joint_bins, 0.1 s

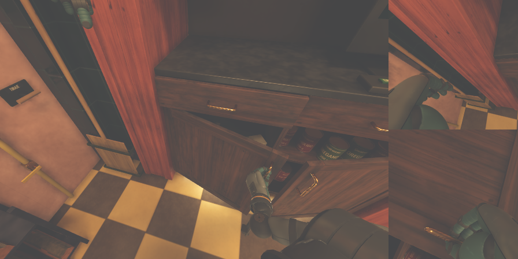R joints -32 51 -25 115 -52 -80 39, 273 -427 139, 8 -94 -34, 100 9 0, 0, tips 15 47 122, 20 56 124, 4 51 123, -13 52 122, -28 54 109. L joints 133 -11 -81 21 85 -99 32, 512 -18 665, 0 0 -100, -100 0 0, 96, tips 15 12 123, 21 -106 124, 4 -106 125, -13 -107 122, -28 -104 102. Torso joints 510. Camera 125 -39 718, 63 -31 -71, -44 -90 0

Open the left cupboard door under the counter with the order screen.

127 119 118 132 114 122 123 1 128 128 128 128 128 128 128 128 128 128 128 128 127 128 127 128 128 128 128 128 128 128 255 128 128 128 128 128 128 128 128 128 128 128 128 128 128 128 128
